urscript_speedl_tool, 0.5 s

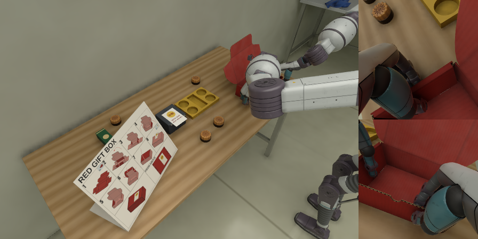R 544 862 1085, -19 96 -19, -71 -1 70, 0, tips 23 51 151, 30 68 153, 7 69 152. L 372 887 1013, 26 91 33, 68 -42 60, 21, tips 22 -37 153, 29 -78 153, 7 -79 151. Base. Camera 1697, -3 72 69, 100 4 0

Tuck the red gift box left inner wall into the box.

speedl(in_tool([0.000, 0.000, 0.000, 0.00, 0.00, 0.00]), a=5) # right
rq_move(255) # right
set_thumb([0.000, 0.000, 0.000]) # right
set_index([0.000, 0.000, 0.000]) # right
set_middle([0.000, 0.000, 0.000]) # right
speedl(in_tool([-0.002, -0.004, 0.021, 0.56, -0.01, 0.04]), a=5) # left
rq_move(245) # left
set_thumb([-0.001, -0.005, -0.003]) # left
set_index([0.000, 0.005, 0.000]) # left
set_middle([0.000, 0.004, -0.001]) # left
set_base([0.000, 0.000, 0.000])
